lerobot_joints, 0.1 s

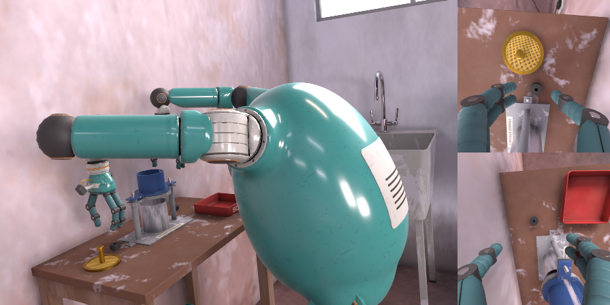R joints 107 54 -71 79 96 -94 -132, 579 -165 181, 1 2 -100, -100 -1 -1, 103, tips 0 -60 146, 12 60 147, -12 59 147. L joints 104 64 -83 98 -84 80 58, 516 193 93, 0 1 -100, 100 3 0, 55, tips 0 37 146, 12 -35 146, -12 -36 147. Torso joints 432. Base. Camera -396 939 454, 53 -83 -17, -85 -52 -10
{"right_j1.pos": 107.1, "right_j2.pos": 54.2, "right_j3.pos": -70.6, "right_j4.pos": 78.7, "right_j5.pos": 96.2, "right_j6.pos": -94.3, "right_j7.pos": -131.6, "right_grip.pos": 81, "right_thumb_x.pos": 0.0, "right_thumb_y.pos": -60.4, "right_thumb_z.pos": 145.7, "right_index_x.pos": 11.5, "right_index_y.pos": 59.8, "right_index_z.pos": 147.2, "right_middle_x.pos": -11.5, "right_middle_y.pos": 59.1, "right_middle_z.pos": 147.0, "left_j1.pos": 103.8, "left_j2.pos": 63.7, "left_j3.pos": -83.2, "left_j4.pos": 98.3, "left_j5.pos": -84.2, "left_j6.pos": 80.3, "left_j7.pos": 58.4, "left_grip.pos": 44, "left_thumb_x.pos": 0.0, "left_thumb_y.pos": 36.5, "left_thumb_z.pos": 145.6, "left_index_x.pos": 11.5, "left_index_y.pos": -35.3, "left_index_z.pos": 146.3, "left_middle_x.pos": -11.5, "left_middle_y.pos": -35.8, "left_middle_z.pos": 146.5, "t1.pos": 432.2, "forward.pos": 0.0, "left.pos": 0.0, "turn_left.pos": 0.0}

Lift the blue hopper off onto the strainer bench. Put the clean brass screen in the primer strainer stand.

{"right_j1.pos": 111.6, "right_j2.pos": 52.4, "right_j3.pos": -69.5, "right_j4.pos": 77.9, "right_j5.pos": 98.5, "right_j6.pos": -98.3, "right_j7.pos": -129.0, "right_grip.pos": 82, "right_thumb_x.pos": 0.0, "right_thumb_y.pos": -60.6, "right_thumb_z.pos": 145.6, "right_index_x.pos": 11.5, "right_index_y.pos": 60.2, "right_index_z.pos": 147.1, "right_middle_x.pos": -11.5, "right_middle_y.pos": 59.5, "right_middle_z.pos": 146.9, "left_j1.pos": 102.6, "left_j2.pos": 67.6, "left_j3.pos": -83.2, "left_j4.pos": 101.3, "left_j5.pos": -84.3, "left_j6.pos": 79.7, "left_j7.pos": 57.3, "left_grip.pos": 44, "left_thumb_x.pos": 0.0, "left_thumb_y.pos": 36.8, "left_thumb_z.pos": 145.6, "left_index_x.pos": 11.5, "left_index_y.pos": -35.2, "left_index_z.pos": 146.4, "left_middle_x.pos": -11.5, "left_middle_y.pos": -36.0, "left_middle_z.pos": 146.5, "t1.pos": 431.9, "forward.pos": 0.0, "left.pos": 0.0, "turn_left.pos": 0.0}
